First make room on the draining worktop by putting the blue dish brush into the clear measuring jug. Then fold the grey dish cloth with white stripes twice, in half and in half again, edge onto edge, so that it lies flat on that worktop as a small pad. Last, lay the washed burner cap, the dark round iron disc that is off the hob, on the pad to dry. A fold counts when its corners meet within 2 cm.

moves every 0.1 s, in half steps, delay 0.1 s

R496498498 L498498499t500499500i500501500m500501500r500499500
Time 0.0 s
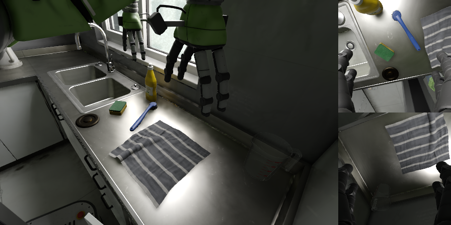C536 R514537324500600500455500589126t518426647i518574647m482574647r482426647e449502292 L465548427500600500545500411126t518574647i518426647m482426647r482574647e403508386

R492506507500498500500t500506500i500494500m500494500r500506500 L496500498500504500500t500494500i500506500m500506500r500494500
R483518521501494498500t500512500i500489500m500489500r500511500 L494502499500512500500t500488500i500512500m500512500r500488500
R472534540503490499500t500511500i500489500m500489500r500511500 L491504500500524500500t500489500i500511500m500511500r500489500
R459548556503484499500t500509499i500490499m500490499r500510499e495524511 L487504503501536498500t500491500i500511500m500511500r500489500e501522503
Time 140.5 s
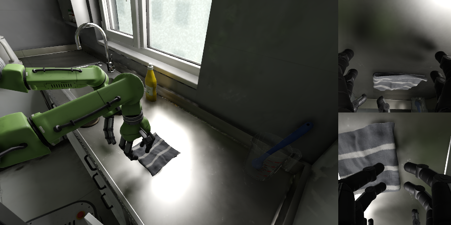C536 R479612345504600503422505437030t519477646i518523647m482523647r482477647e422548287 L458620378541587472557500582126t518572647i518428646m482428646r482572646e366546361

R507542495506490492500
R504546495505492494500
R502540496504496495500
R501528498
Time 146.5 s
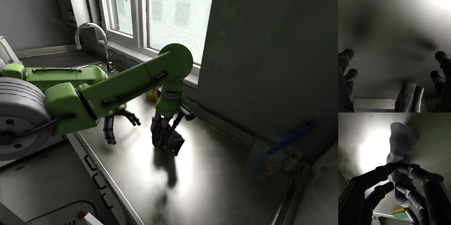C536 R505588357500597525427517433000t518494647i518511647m482509648r482492648e443536297 L458620378541587472557500582126t518572647i518428646m482428646r482572646e366546361

R497484501495500497500
R498490499
hold
hold
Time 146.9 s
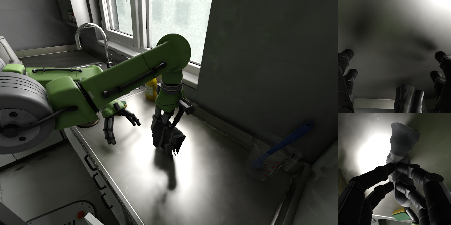C536 R505586357502598521427516433000t518494647i518511647m482509648r482492648e443536298 L458620378541587472557500582126t518572647i518428646m482428646r482572646e366546361

hold
hold
hold
hold
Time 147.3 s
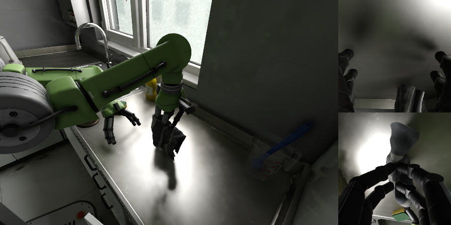C536 R505586357502598521427516433000t518494647i518511647m482509648r482492648e443536298 L458620378541587472557500582126t518572647i518428646m482428646r482572646e366546361

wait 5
R503490513497502496500
R507482526495502493500
R515482537493502492500
R522490542495502493500
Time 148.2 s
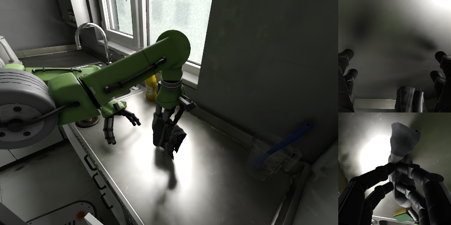C536 R506584360504598520427516433000t518494647i518511647m482509648r482492648e443534300 L458620378541587472557500582126t518572647i518428646m482428646r482572646e366546361

R529496545498500495500
R529500541500500496500
R526500533500500496500
R519500525
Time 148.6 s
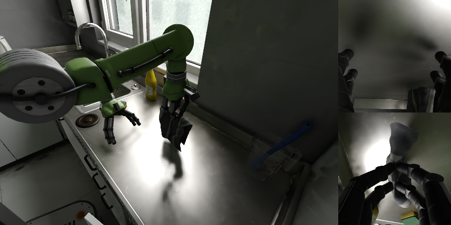C536 R513584370508598517427517433000t518494647i518511647m482509648r482492648e450527309 L458620378541587472557500582126t518572647i518428646m482428646r482572646e366546361

R505504509502500496500
R488508492
R480512481502500496500
R477512478503500495500
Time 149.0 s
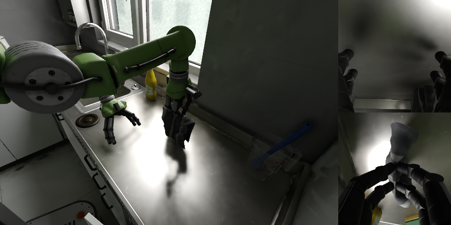C536 R514585371510598517428519433000t518494647i518511647m482509648r482492648e450527309 L458620378541587472557500582126t518572647i518428646m482428646r482572646e365546361

R476512477503500495500
R474508476503500495500
R472508475503502495500
R472508475503502495500
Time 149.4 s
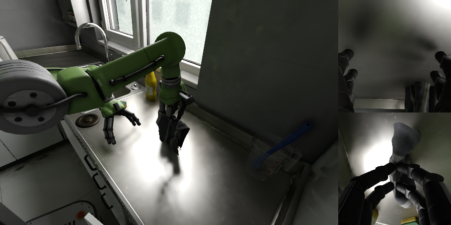C536 R509587367513597519428522434000t518494647i518511647m482509648r482492648e443534304 L458620378541587472557500582126t518572647i518428646m482428646r482572646e365546361

R472510475504500493500
R472510475504500493500
R473510478504500493500
R477508482503500495500
